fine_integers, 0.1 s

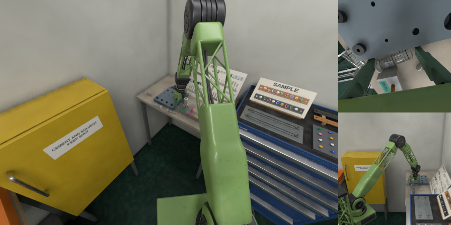R 842 30 22, -3 3 -100, 71 -70 -4, 89. Base. Head -5 44. Camera 22 187 741, 72 -6 -69, -9 -100 0
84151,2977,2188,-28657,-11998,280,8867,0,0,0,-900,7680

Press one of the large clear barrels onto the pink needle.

85303,1754,4694,-28654,-11998,285,8600,-9,8,1,-908,7680
